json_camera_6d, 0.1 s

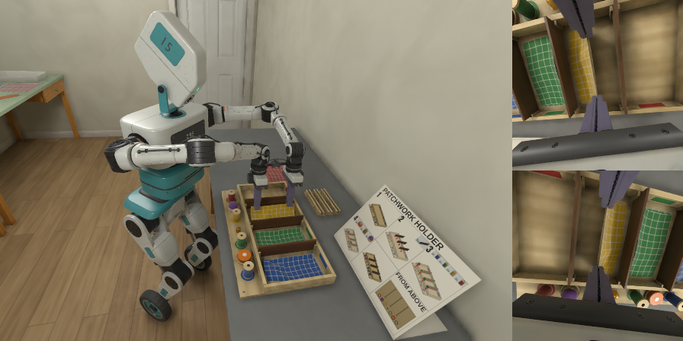R 4 157 1143, -4 90 43, 22 43 -88, 2. L 149 148 1177, -4 90 43, -22 -43 88, 2. Base. Camera 803, 7 -84 -53
{"right": {"position": [0.004, 0.157, 1.143], "rotation": [0.974, -0.056, 0.219, 0.222, 0.425, -0.877], "gripper": 0.002}, "left": {"position": [0.149, 0.148, 1.177], "rotation": [-0.975, 0.058, -0.214, -0.218, -0.429, 0.877], "gripper": 0.002}, "base": [0.000, 0.000, 0.000]}

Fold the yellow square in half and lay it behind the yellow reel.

{"right": {"position": [0.000, 0.160, 1.155], "rotation": [0.974, -0.058, 0.220, 0.224, 0.414, -0.882], "gripper": 0.002}, "left": {"position": [0.147, 0.151, 1.189], "rotation": [-0.975, 0.059, -0.213, -0.218, -0.417, 0.882], "gripper": 0.001}, "base": [0.000, 0.000, 0.000]}
